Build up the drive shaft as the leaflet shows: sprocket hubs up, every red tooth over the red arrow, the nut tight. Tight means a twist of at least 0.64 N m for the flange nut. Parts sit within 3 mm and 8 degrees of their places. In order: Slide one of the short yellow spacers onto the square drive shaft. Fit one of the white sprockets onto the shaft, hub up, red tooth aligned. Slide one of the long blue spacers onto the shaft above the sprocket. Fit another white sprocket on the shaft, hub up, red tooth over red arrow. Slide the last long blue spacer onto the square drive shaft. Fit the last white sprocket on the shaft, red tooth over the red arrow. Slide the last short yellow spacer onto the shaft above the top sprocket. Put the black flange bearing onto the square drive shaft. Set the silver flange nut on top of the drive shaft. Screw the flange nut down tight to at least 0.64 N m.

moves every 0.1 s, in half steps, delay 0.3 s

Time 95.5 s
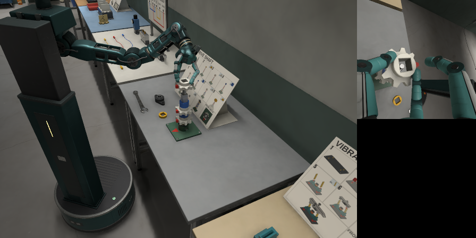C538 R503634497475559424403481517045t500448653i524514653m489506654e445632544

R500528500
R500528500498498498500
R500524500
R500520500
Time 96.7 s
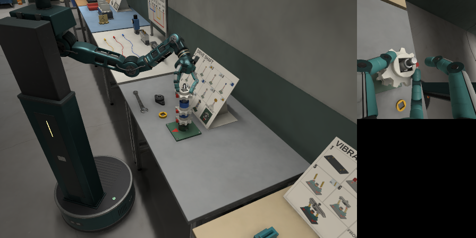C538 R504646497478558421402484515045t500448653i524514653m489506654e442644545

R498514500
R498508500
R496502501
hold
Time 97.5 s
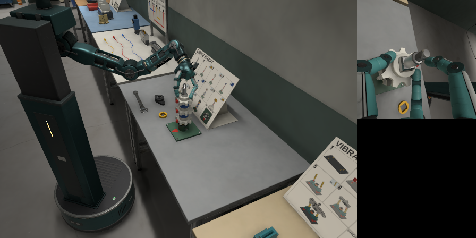C538 R503654497479558421402484515045t500448653i524514653m489506654e440648545

Rt500477497m509495495
Rt500477496m510494494
Rt500490499m508495495
Rt500503502m505497497
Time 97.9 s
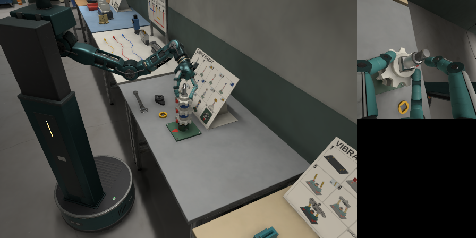C538 R503654497479558421402484515045t500447653i524514653m490506654e440648545

Rt500508503m501500500
Rt500507502m494503504
Rm487507507
Rt500502500m485509508
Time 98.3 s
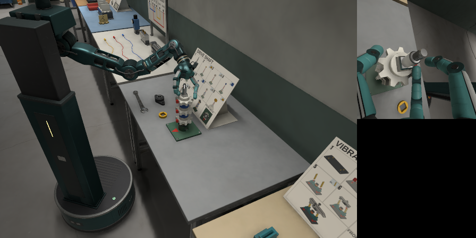C538 R503654497479558421402484515052t500425651i524514653m499500649e440648545

Rm485509507
hold
Rm503498498
Rm508495495
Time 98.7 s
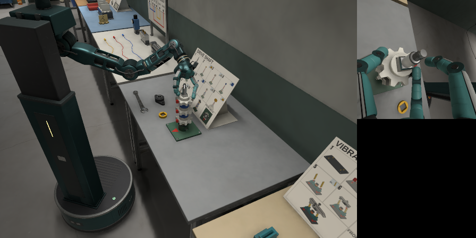C538 R503653497479558421402484515051t500432653i524514653m495503652e440648545

hold
hold
R499494506
R499484516m503498498
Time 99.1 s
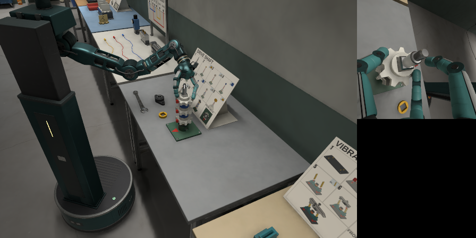C538 R503654497479558421402484515057t500433653i524514653m487508655e440648545

R506474542m504498498
R511470561502498500500
R512474563502490500500
R505482552502480502500
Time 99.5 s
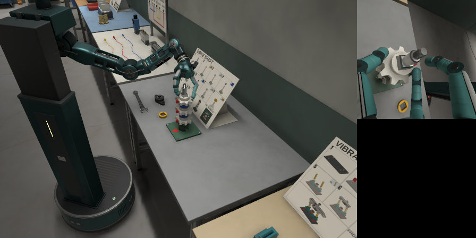C538 R503653498479558421402484515052t500433653i524514653m493504652e440648546

R497500537504470501500
R488512525506464499500
R481524518506462499500
R478532514504462501500
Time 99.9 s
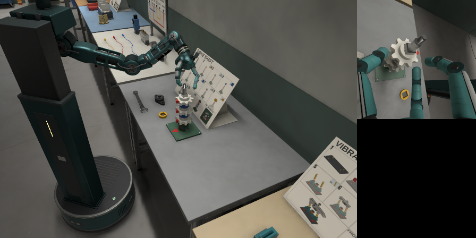C538 R505647510484559421402484508050t500433653i524514653m496502650e441645552

R476538511504462501500
R473540509504462499500
R470542505504462499500
R470542501504462501500
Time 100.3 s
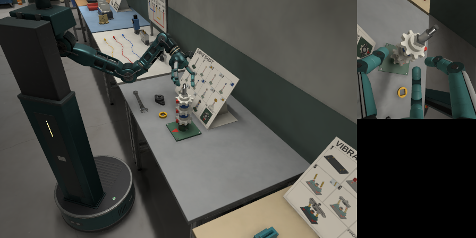C538 R502652515506562422403484480050t500433653i524514653m496502650e434659552

R469546500504462501500
R469548500504462499500
R467550498504462499500
R465550498504462499500
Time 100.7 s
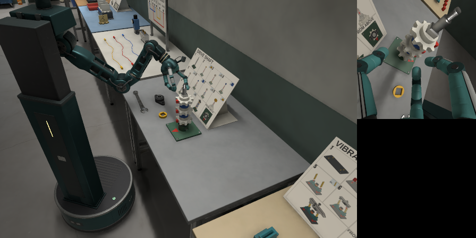C538 R497661517528564428413485453050t500433653i524514653m496502650e424672547

R463550499504462499500
R464552501504460497500
R462552501504460497500
R460552501504462499500
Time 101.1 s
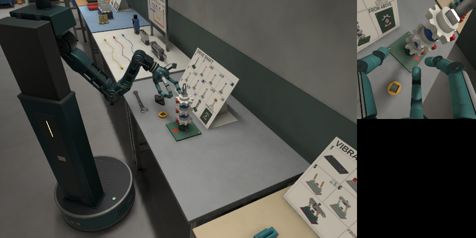C538 R492670517545565439427487433050t500433653i524514653m496502650e411683541

R460546503502466500500
R464540505502470498500
R474528503502478498500
R484518503502486500500
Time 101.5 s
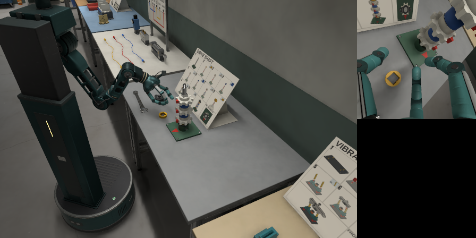C538 R483682517563566458452490413050t500433653i524514653m496502650e396691536

R494508501
hold
hold
hold
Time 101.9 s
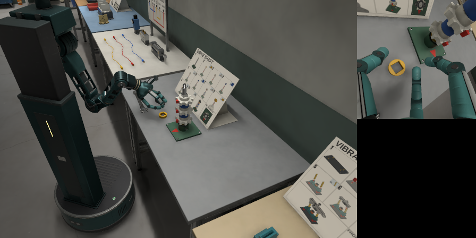C538 R478688518570565469466492406050t500433653i524514653m496502650e387695535

hold
hold
R500502500
hold
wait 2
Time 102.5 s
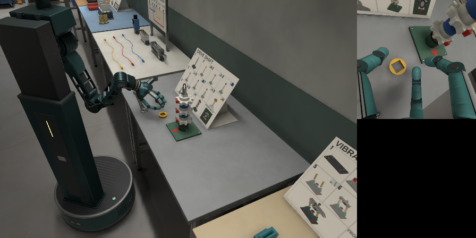C538 R477688519570565470468492406050t500433653i524514653m496502650e387695535

R502508498
R503520495
R501536496
R502548498
R500552500
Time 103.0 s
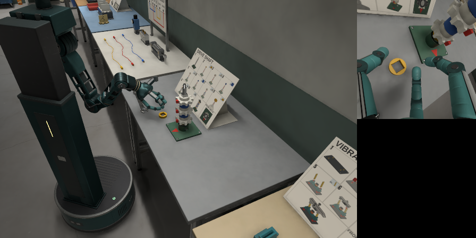C538 R478690518570565470468492406050t500433653i524514653m496502650e386695535

R500546500
R500534500
R500522500
R500512500
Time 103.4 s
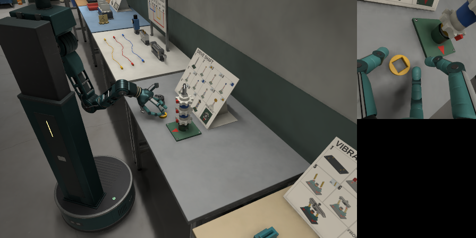C538 R478699518570565470468492406050t500433653i524514653m496502650e381696537

hold
hold
hold
hold
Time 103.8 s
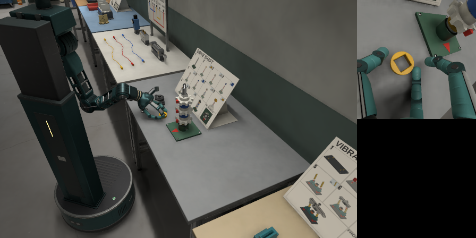C538 R478704518570565470468492406050t500433653i524514653m496502650e378697538

R500498500
hold
R500498500
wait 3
Rt500517500m497502502
hold
hold
Rt500508500m498501502
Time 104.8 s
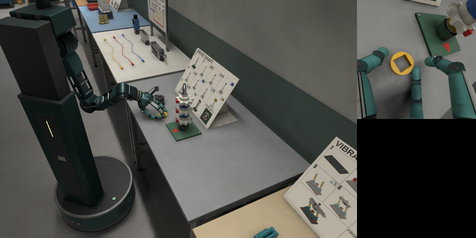C538 R478703518570565470468492406049t500433653i524514653m496502650e378697538

Rt500511499m498501502
Rt500514498m499501502
Rt500515498m501500501
Rt500514498m504498499
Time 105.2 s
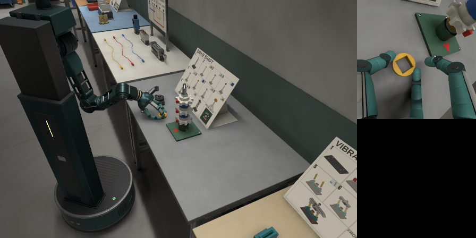C538 R478703518570565470468492406043t500447653i524514653m492505653e378697538

Rm507496496
hold
hold
hold
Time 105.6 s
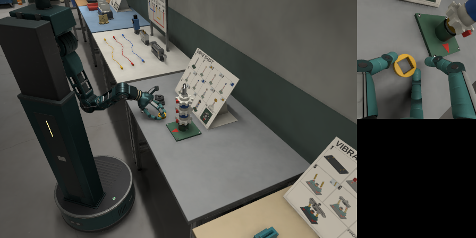C538 R478703518570565470468492406043t500451652i524514653m489506655e379697538

R500490500
R500476500
R502452500
R502434500
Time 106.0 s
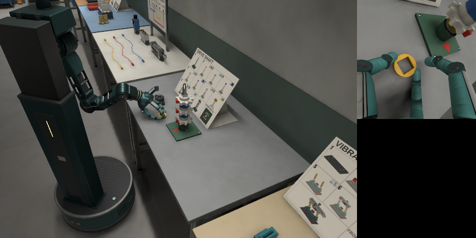C538 R478703518570565470468492406043t500450652i524514653m490506654e379697538

R511414496500502500500
R523404492498504500500
R536398487498506500500
R542398486498508502500
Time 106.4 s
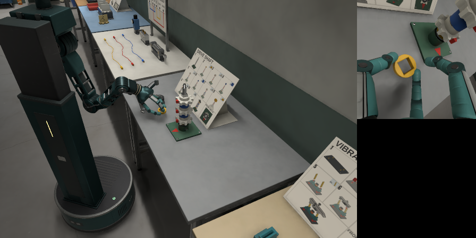C538 R478692518570565470468492406043t500451652i524514653m488507655e384696536

R544398484496508503500
R545398481496506501500
R545398481498506498500
R545398480498508498500
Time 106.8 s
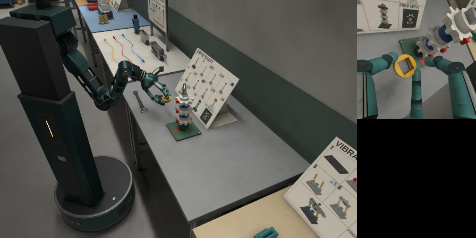C538 R486671515568566466463490407043t500451652i524514653m488507655e402687531

R544398476498508498500
R544400472498508498500
R539404460498508500500
R535414447498510500500
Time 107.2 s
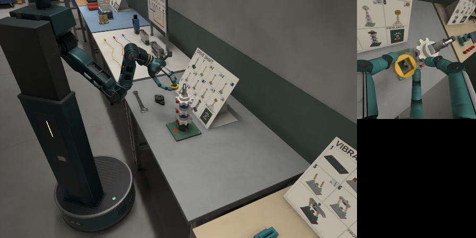C538 R494652511566565462459488409043t500451652i524514653m488507655e421672526

R528442430496512501500
R520474423496512503500
R512514443496508503500
R504542475498504500500
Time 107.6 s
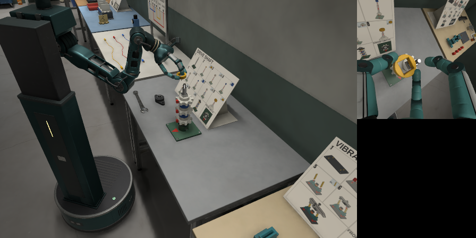C538 R503631501563564456453487413043t500451652i524514653m488507655e433653520

R501546496498502500500
R500532502
R498516502
R498506500
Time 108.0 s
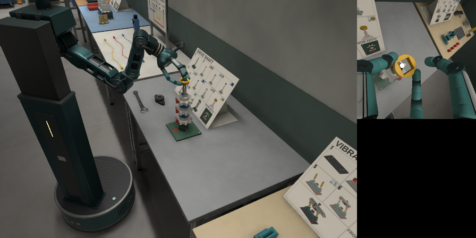C538 R506633491559565452449485416043t500451652i524514653m488507655e433651516

hold
hold
R502502502500496500500
R504506501498494500500
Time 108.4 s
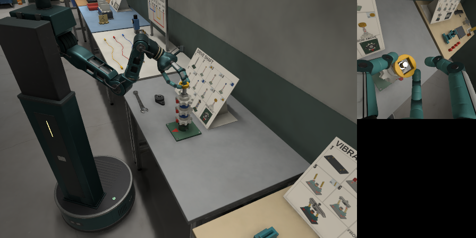C538 R505637491559565451448484416043t500451652i524514653m488507655e431654517

R502518502
R502528502498496500500
R500530502
R500528500
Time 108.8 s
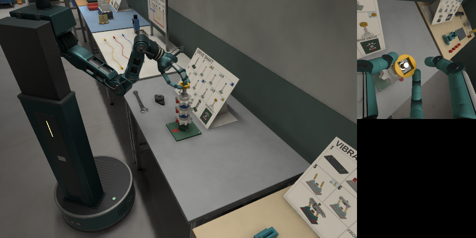C538 R506638491560564452450483415043t500451652i524514653m488507655e431655516

R500524500
R500520500
R500518500
R498518500
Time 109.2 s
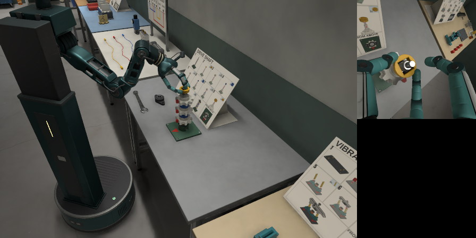C538 R506645492560564453452482414043t500451652i524514653m488507655e429659517

R498516500
R500514500
hold
hold
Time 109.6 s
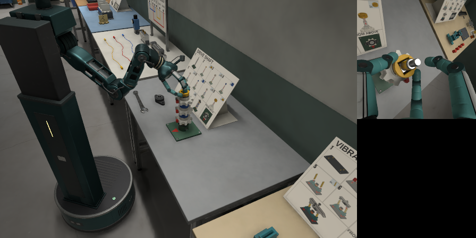C538 R506648492560564453452483414043t500451652i524514653m488507655e427662518

hold
Rt500483500
Rt500477498m512493493
Rt500477497m514492492
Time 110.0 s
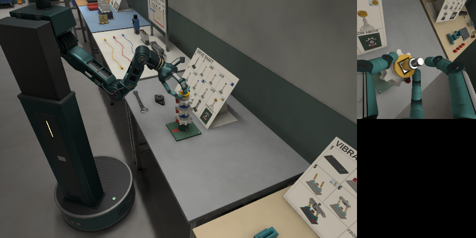C538 R506650492560564453452483414043t500451652i524514653m488507655e426663518

R503500504500500500500t500485498m514492491
Rt500495501
Rm509495495
Rt500498502m506497497
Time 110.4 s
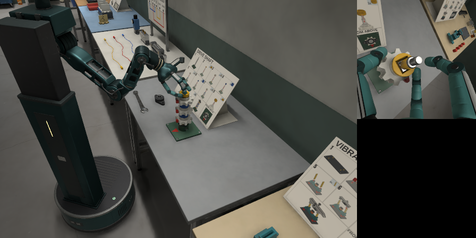C538 R506650491560564452451482414054t500428650i524514653m494503652e426663518

Rt500497501m503498499
Rm500500501
Rm498501502
Rm497502502
Rm497502501
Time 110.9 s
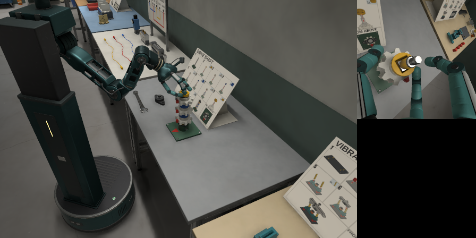C538 R506650491560564452451482415056t500424652i524514653m496503651e426663518

Rm498501499
Rm501499498
Rm504498496
R498500502m507496496
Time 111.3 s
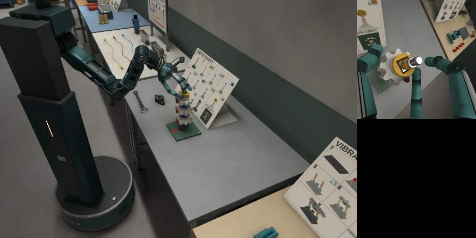C538 R506650491560564452451482415061t500422652i524514653m491505654e426663518

R494494503m510494495
R487486506m510494496
R469474520m508495498
R454470535m505497500
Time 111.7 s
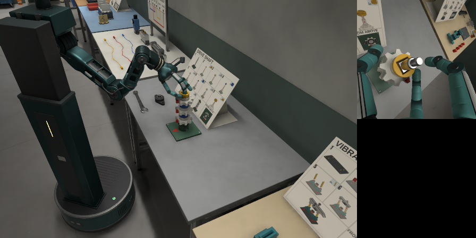C538 R506650491560564452451482415061t500422652i524514653m491505652e426663518

R449474544500508498500m498501502
R454486547501516494500m494503502
R462510558502526491500
R469532573503532493500m496503501
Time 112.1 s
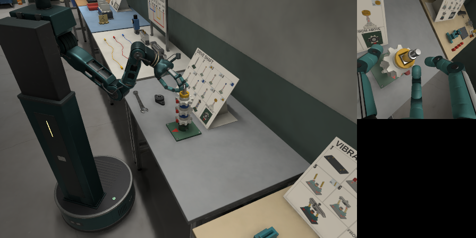C538 R500646495560564453451482414054t500422652i524514653m500500650e426663519

R473548584504534497500
R472556589502532500500
R469560587502528500500
R467560585502528500500
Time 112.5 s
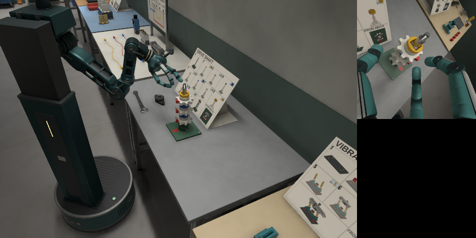C538 R492647506555562444437486423058t500422652i524514653m494503652e424670531

R465560584502528500500
R465560584502526500500
R462560582500524498500
R460560581500524498500
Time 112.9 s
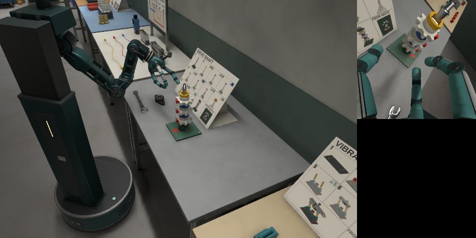C538 R485659525542563435422488438059t500422652i524514653m493504652e416679549

R458560579500524498500
R457558577500522498500
R460552570499520496500
R466546559499518496500
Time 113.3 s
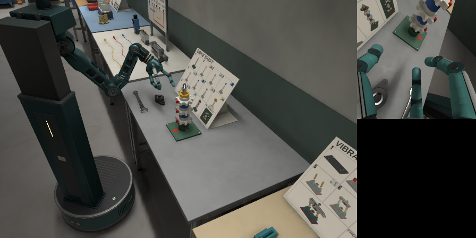C538 R477672542530563428412489454059t500422652i524514653m493504652e405685561

R475532541500512498500
R484520525500508500500
R492510512
hold
